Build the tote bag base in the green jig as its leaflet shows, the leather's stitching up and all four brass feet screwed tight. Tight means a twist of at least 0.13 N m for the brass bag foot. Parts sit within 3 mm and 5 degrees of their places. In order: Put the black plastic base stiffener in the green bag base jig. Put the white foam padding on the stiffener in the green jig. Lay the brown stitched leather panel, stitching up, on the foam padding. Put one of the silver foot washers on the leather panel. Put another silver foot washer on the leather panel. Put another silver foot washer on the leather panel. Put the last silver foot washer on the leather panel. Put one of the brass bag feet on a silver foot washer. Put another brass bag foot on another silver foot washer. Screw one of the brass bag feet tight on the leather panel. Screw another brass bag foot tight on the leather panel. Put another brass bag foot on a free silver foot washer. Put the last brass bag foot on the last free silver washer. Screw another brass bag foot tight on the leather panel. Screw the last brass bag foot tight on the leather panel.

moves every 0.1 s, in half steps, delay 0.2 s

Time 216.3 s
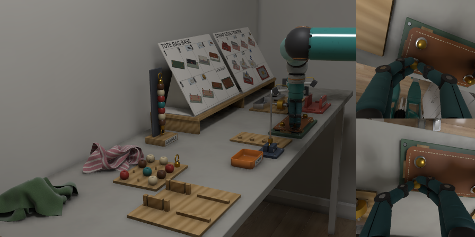C515 R610609658501600500448500415005t500489644i512509645m488512646e667550704 L600610620500600500546500589005t500512644i512489646m488489646e584532549

R497502502500590500500t500508497i500495498m500492497 L497500499501588502500t500492497i500507498m500506498
R498500504500544500500t500501500i500499500m500500501 L498500501500544500500t500499500i500499500m500499500
R498500504t500499500i500501500m500502500 L498500501500512500500t500501500i500498500m500498500
R498500504t500498500i500503500m500503500 L498500501t500502499i500497499m500498499
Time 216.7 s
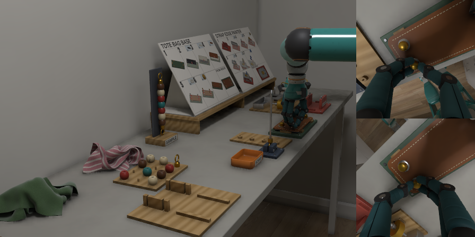C515 R610609657500600500408500461007t500487645i512510646m488513647e667552704 L600610620500600500589500546008t500513645i512489646m488488646e583533549

Rt500497499i500504499m500503499 Lt500503499i500497499m500497499
Rt500497500i500503500m500504500 Li500496500m500497500
Rt500497500i500503500m500503500
R498498501500484500500t500499500 L500498500500482500500t500501501i500497501m500498501e499492503
